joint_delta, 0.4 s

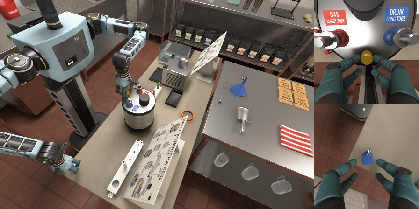R joints 65 92 -98 113 77 -59 -4, 334 -430 839, 0 0 -100, 88 48 0, 42, tips 19 -29 131, 19 29 131, -19 29 131, -19 -29 131. L joints 87 24 -88 109 -92 92 -8, 391 23 1006, 0 1 -100, -4 -100 -1, 23, tips 18 20 130, 19 -19 130, -19 -18 130, -19 19 130. Torso joints 744. Base. Camera 780 -489 1682, -22 59 -78, 90 42 7

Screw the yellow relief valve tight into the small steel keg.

R500500500500500500500501t500500500i500500500m500500500r500500500 L501505499503500500417504t500502501i500498501m500505501r500495501 B500500500
